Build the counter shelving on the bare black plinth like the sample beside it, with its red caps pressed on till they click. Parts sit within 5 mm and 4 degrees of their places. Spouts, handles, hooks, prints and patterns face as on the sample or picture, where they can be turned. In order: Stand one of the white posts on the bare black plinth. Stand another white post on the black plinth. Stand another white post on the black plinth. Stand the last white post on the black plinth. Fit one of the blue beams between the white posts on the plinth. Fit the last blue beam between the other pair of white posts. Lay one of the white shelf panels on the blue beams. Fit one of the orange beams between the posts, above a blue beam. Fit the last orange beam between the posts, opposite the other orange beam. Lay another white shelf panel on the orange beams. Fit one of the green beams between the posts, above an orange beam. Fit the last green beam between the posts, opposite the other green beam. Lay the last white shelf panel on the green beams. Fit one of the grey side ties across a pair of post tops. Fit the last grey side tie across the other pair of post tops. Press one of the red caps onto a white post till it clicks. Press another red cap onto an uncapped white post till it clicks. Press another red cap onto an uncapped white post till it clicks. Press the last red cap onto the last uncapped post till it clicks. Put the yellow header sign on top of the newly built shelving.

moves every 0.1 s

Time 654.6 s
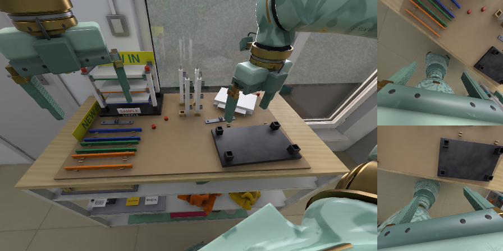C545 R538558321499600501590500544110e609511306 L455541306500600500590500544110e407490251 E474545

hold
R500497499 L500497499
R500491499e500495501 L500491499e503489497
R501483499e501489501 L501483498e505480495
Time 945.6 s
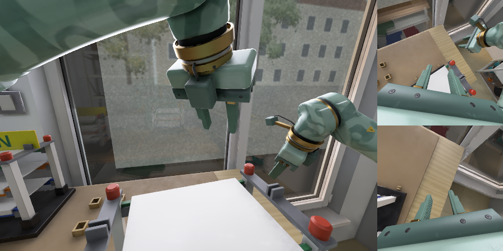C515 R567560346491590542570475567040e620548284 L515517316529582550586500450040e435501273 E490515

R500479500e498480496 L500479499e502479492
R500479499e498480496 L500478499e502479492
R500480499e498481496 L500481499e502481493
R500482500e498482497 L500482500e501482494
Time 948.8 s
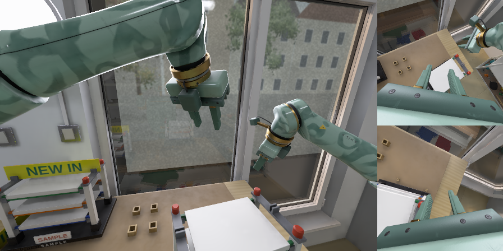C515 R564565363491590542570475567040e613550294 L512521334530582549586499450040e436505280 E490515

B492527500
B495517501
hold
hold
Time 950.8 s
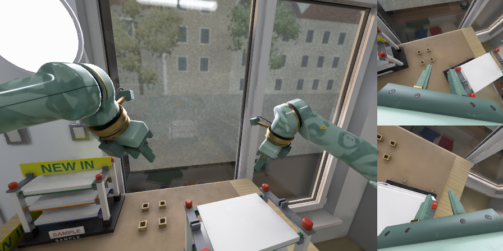C515 R564565363491590542570475567040e613550294 L471544335521580557593501464040e395521272 E490515

L452525501502494501500
L452526502501494500500
L451526502501494500500
L452525501502494501500
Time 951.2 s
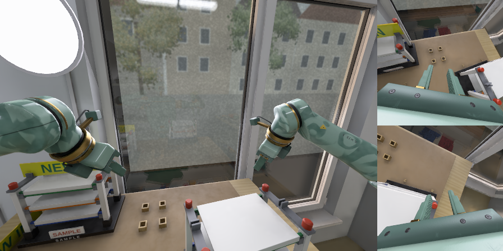C515 R564565363491590542570475567040e613550294 L446557336515578561596502474035e381532263 E490515

L452525501502494500500
L451526502502494500500
L451526502502494500500
L452525501502494500500
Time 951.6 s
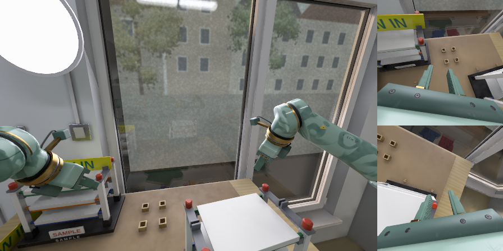C515 R564565363491590542570475567040e613550294 L425568337509576564598503482035e371542251 E490515

L451525501502494500500
L452525502502494500500
L452525502503494500500
L451525501503494500500
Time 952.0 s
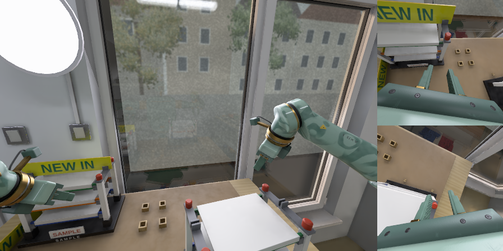C515 R564565363491590542570475567040e613550294 L403580338503574567600504491035e366549239 E490515

L452525501503494500500
L452525501503494500500
L452525501503494500500
L452525502503494500500
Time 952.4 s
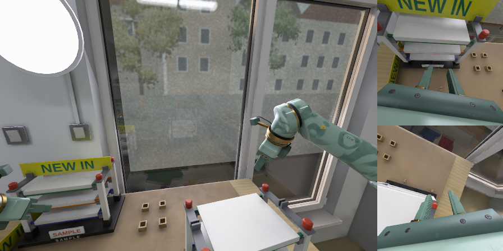C515 R564565363491590542570475567040e613550294 L382591338497571570600504500035e364553230 E490515

L452525502503494499500
L452525501503494499500
L452525501503494500500
L452525501503494500500
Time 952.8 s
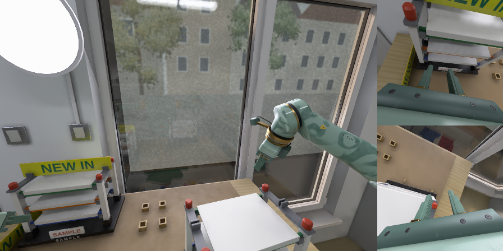C515 R564565363491590542570475567040e613550294 L360603339491568573600503509035e364556227 E490515

L453525502503494499500
L454526502503494499500e502506509
L457526502503495499500
L465523502502497500500
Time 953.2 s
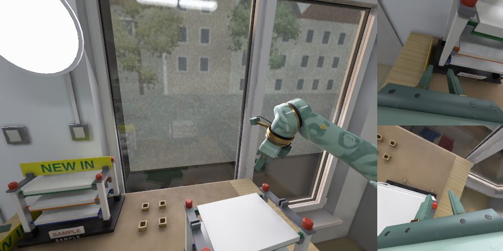C515 R564564363491590542570475567040e613550294 L340614339487565574599501517035e364559230 E490515

L475521501501498500500
L486516501
L492511500
L495509500
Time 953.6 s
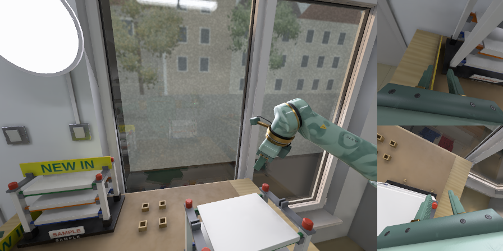C515 R564564363491590542570475567040e613550294 L332622339485565575598501518035e366563234 E490515

L496510500
L497509500
L497508500
L499504500
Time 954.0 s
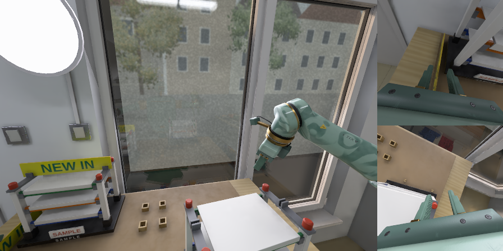C515 R564564363491590542570475567040e613550294 L331626339485565575598501518035e367566236 E490515

hold
hold
hold
hold
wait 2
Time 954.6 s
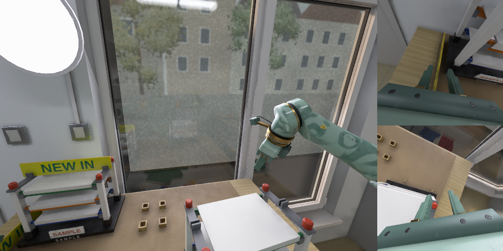C515 R564564363491590542570475567040e613550294 L331626339485565575598501518035e367566236 E490515

L500506500
L500512500
L500516499
L500517499
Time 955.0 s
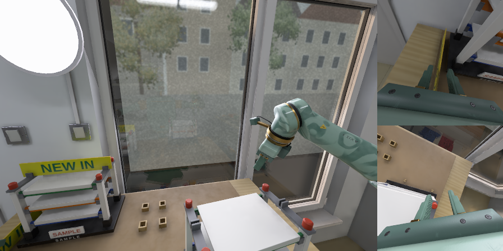C515 R564564363491590542570475567040e613550294 L331632339485565575598501518035e368569237 E490515

L500516500
L500513500
L500511499
L500510499
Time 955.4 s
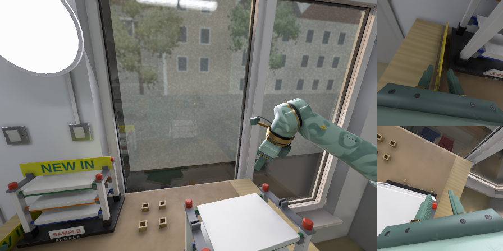C515 R564564363491590542570475567040e613550294 L331638339485565575598501518035e370573239 E490515

hold
L500501500
hold
L500500499500500500465
hold
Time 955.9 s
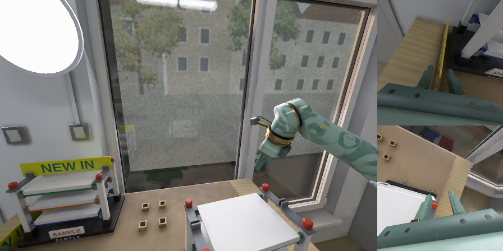C515 R564564363491590542570475567040e613550294 L331639339485565575598501518030e370574240 E490515

L500499500
hold
hold
hold
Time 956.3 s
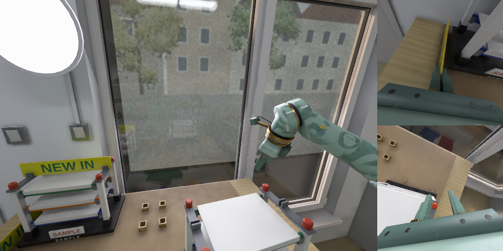C515 R564564363491590542570475567040e613550294 L331639339485565574598501518003e370574240 E490515

R509499500 L500490499
R519498500 L500480499
R531498500 L501470497
R538498500 L501463493e489474485
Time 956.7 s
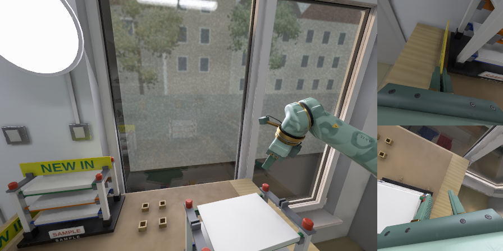C515 R574564363491590542570475567040e617550291 L331630338485565575598501519003e368569237 E490515

R542497500 L500455487
R542497500 L500450482
R543497501 L499448479
R543498501 L499449478
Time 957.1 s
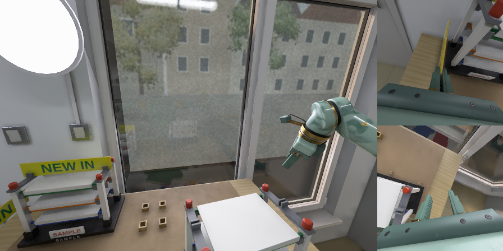C515 R590563364491590542570475567040e623550284 L330611332485565575598501519003e363558225 E490515

R542498501 L499449477
R540497500 L499448477
R532497500 L500448477
R523498500 L500450477
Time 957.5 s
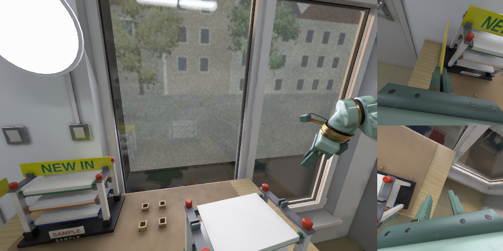C515 R608562364491590542570475567040e626549279 L330586321485565575598501519003e362551213 E490515

R516499500 L500449477
R511500500 L502449477
R506500500 L509449476
L516451477500502500500
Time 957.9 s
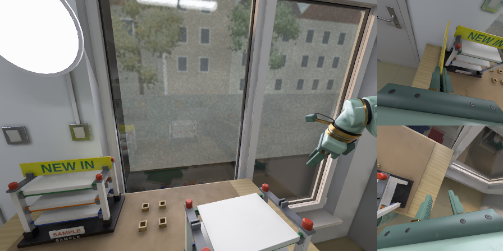C515 R612562365491590543570475567040e626548279 L332564311485565575598501519003e363548204 E490515

L528460480497508501500
L540469484495514501500
L549478488494518501500
L554486491494519501500
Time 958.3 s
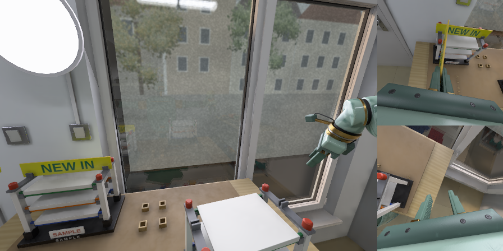C515 R612562365491590543570475567040e626548279 L350553304498570571600503499003e364546201 E490515

L558493494495519500500
L559497495496520500500
L559499496496520500500
L559500496496520500500
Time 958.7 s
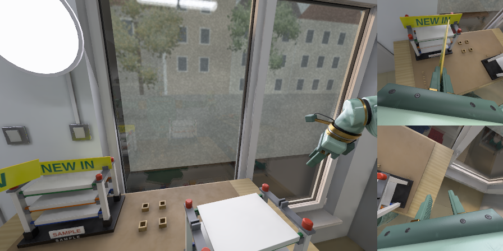C515 R612562365492590543570475567040e626548279 L375552303517575565596503472003e363546203 E490515

L559500496497520499500
L560500496498520498500
L559499496499520498500
L559499495499520498500
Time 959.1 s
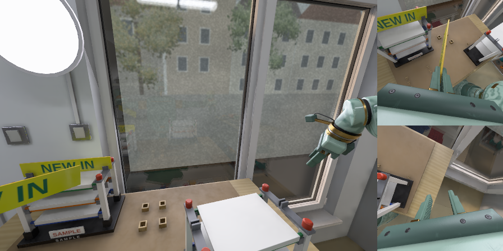C515 R612562365492590543570475567040e626548279 L400552301535576555584501446003e363546210 E490515

Re501500500 L559499495500520498500e499497522
L559499496501520497500e500497525
L558498495501520497500e500497528
L558499495501520496500e502498531
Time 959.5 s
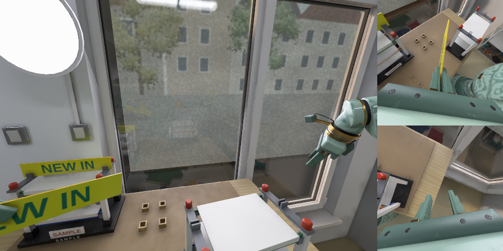C515 R612563365492590542570475567040e626549279 L422552300550574545568499426003e363546220 E490515

L559498495502520496500
L558498495503519496500
L558498495503519495500
L558498496503519494500
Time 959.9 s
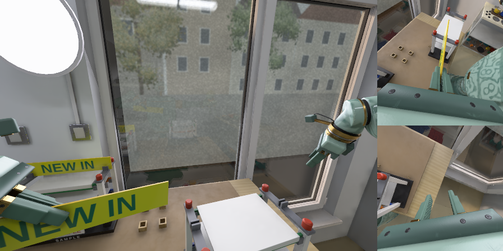C515 R612563365492590543570475567040e626549279 L450551298566569529541499409003e365545236 E490515

L556499500503516494500
L557501503503513495500e520501546
L556501507502508497500
L555502511
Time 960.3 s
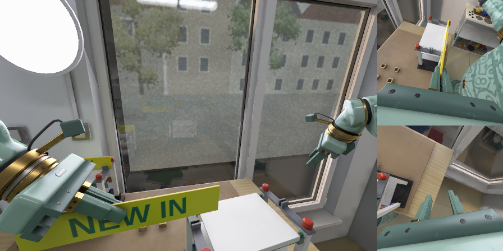C515 R612562364492590543570475567040e626548279 L475552300573565519526500403003e374545256 E490515

L554503515501501499500
L553504517
L551505520
L550506523
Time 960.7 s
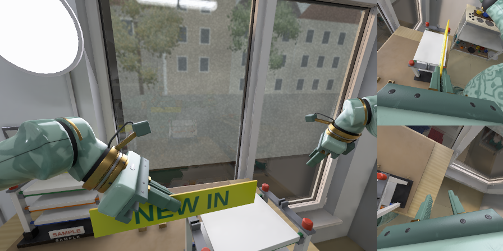C515 R612562365492590543570475567040e626548279 L497554308574565519525500403003e390543275 E490515

L550507525
L549507526
L548507525
R500499499 L547507524
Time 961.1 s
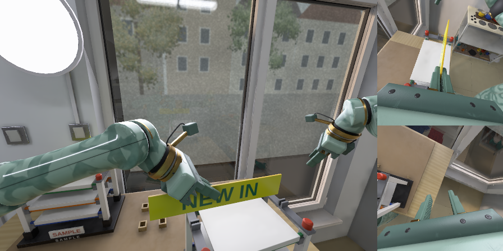C515 R612562364492590543570475567040e626548279 L519558319574565519525500403003e409543287 E490515

L541509521
L532510517
L521510511
L513510507
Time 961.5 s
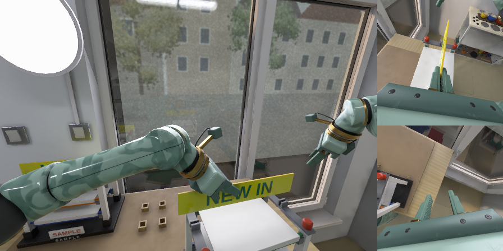C515 R612562364492590543570475567040e626548279 L531563326574564519525500403003e424546292 E490515

L510511505
L509511504
L508510504
L506509503
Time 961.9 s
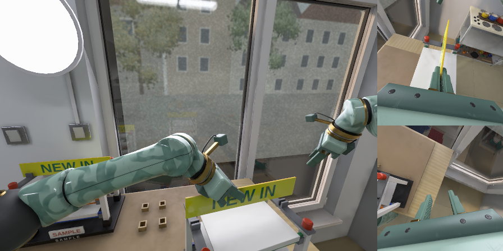C515 R612562364491590543570475567040e626548279 L535568328574564519525500403003e428549293 E490515

L502508501
L500507499
hold
hold
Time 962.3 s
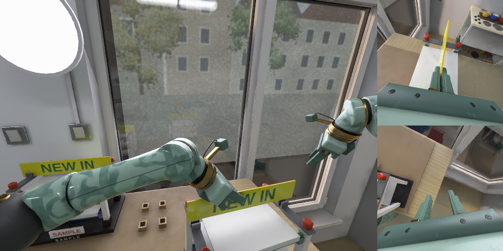C515 R612562364491590543570475567040e626548279 L535570328574564520525500403003e428551293 E490515

L500499500
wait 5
L499501499
L499503499
L499503499
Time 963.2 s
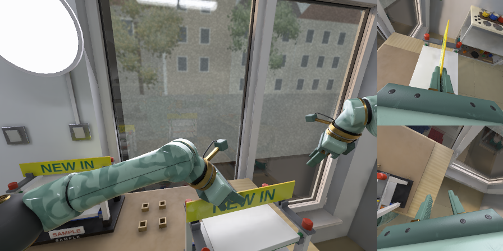C515 R612562364491590543570475567040e626548279 L535571328574564519525500403003e428551293 E490515

L499503499500499500500
L499504499
L500504499
L500503499
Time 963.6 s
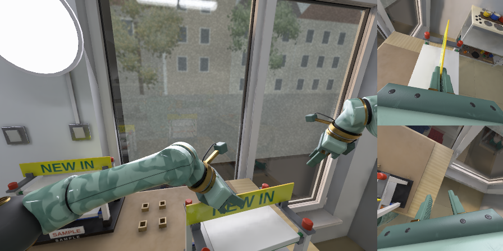C515 R612562364491590543570475567040e626548279 L535573328574564520526500403003e428552293 E490515

L500503499
hold
hold
hold
L499503500
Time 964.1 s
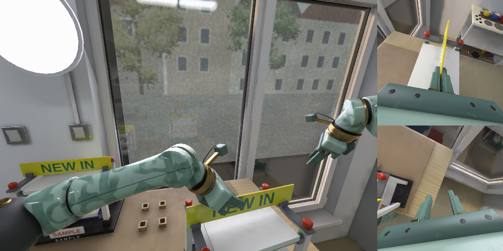C515 R612562364491590543570475567040e626548279 L535574327574564520526500403003e428553293 E490515

L499506500
L500506499
L500505499
hold
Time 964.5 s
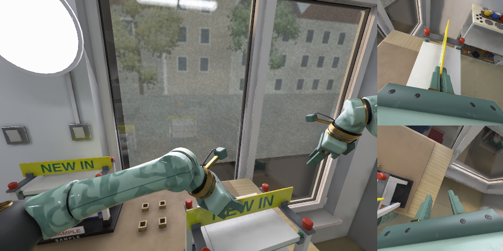C515 R612562364491590543570475567040e626548279 L535576327574564520526500404003e427555292 E490515

hold
hold
L500500500500500500521
hold
